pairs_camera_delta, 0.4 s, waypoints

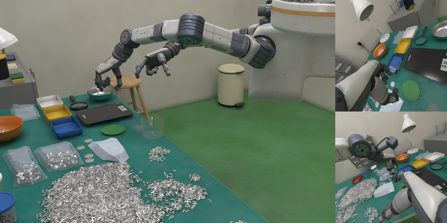R -57 -147 1486, -3 81 -59, -100 1 7, 96, tips 15 -12 123, 23 106 124, 6 106 125, -10 40 66, -21 39 60. L -224 -88 1474, 4 92 39, 99 1 -14, 27, tips 18 -20 118, 16 -78 122, 5 -46 94, -11 -38 78, -21 -37 65. Camera 663, -3 -92 -39

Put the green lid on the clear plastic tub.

R: position x=+0 y=+0 z=+0 thumb thumb_x=+0 thumb_y=+0 thumb_z=+0 index index_x=+0 index_y=+0 index_z=+0 middle middle_x=+0 middle_y=+0 middle_z=+0 ring ring_x=+0 ring_y=+0 ring_z=+0 little little_x=+0 little_y=+0 little_z=+0 | L: position x=+0 y=+0 z=+0 grip=+69 thumb thumb_x=-3 thumb_y=+32 thumb_z=+5 index index_x=+4 index_y=-28 index_z=+2 middle middle_x=-1 middle_y=-54 middle_z=+32 ring ring_x=-2 ring_y=-62 ring_z=+45 little little_x=-9 little_y=-62 little_z=+40
